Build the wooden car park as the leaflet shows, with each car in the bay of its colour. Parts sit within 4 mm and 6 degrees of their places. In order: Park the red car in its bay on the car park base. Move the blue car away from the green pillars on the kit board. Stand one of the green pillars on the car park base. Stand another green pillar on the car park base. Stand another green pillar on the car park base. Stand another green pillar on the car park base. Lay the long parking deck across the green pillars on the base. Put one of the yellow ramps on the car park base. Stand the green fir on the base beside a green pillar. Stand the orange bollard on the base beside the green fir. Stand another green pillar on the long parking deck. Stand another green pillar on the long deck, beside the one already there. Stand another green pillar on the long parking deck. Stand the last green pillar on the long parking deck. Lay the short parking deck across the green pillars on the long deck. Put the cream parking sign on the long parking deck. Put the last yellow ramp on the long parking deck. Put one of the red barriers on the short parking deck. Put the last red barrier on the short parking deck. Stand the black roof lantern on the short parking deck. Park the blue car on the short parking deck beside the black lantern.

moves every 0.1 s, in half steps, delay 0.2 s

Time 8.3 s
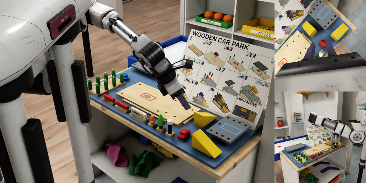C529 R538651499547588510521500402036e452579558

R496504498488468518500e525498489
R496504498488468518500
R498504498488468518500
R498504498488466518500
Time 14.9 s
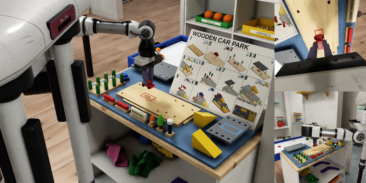C529 R507665565499600500428499431021e417598567

R500526500e498510500
hold
hold
hold
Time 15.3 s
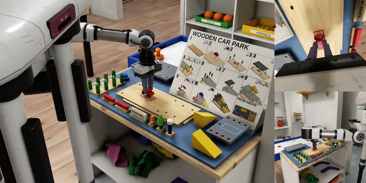C529 R507674566499600500428500431021e417603568

R500504500498500500500
R500510500
R500512500
R500510500
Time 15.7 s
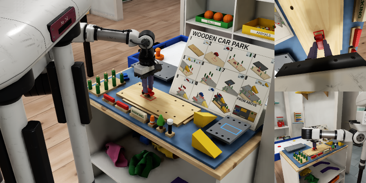C529 R507674566500600500428499431021e417603568

R500506500
hold
hold
hold
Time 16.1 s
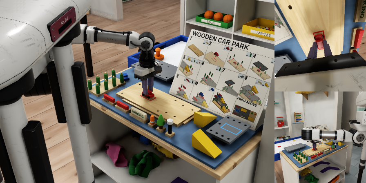C529 R507676566499600499428499431021e417605568

R500502500
R500504500500500500515
hold
hold
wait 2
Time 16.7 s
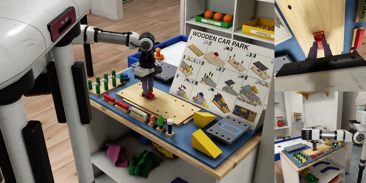C529 R507677566499600499428499431021e418605568

hold
R500498500
R500482500500502500500
R498464500500506500510
R495444509500510500500
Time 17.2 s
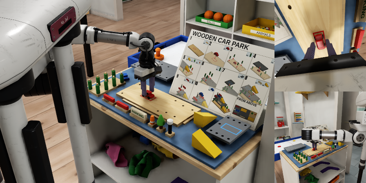C529 R507676566499600499428499431036e418605568

R490438519500514500500e490468497
R478456547500516500500e479476496
R463484573500518500500e467490496
R453502590500520500500
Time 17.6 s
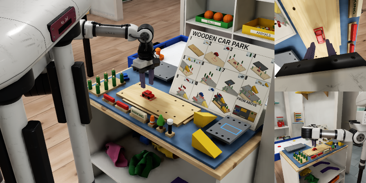C529 R506666568499600499423499436038e416600567

R449506597500522500500
R450506599500522500500
R450506599500522500500e477506497
R450508599502522500500e486502498
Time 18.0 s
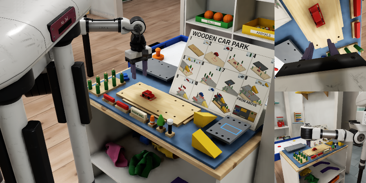C529 R498664583500600499416499446046e409600567

R449508597502520500500e488506497
R453512590502520500500e496514500
R459518579502518500500e502514502
R474528552
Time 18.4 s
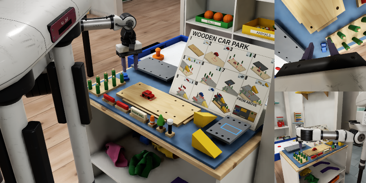C529 R486666606500600499408499461046e405602566

R487532524500504500500
R497522506
R500508502
hold
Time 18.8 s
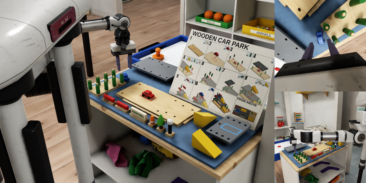C529 R480671617500600499405500469046e406606566

R500500500
R500504500
R500516500
R500528500
R500536500
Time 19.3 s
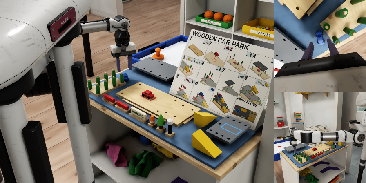C529 R480673618500600499405500469046e406607566

R500534500502498500500
R500522500
hold
R500500500
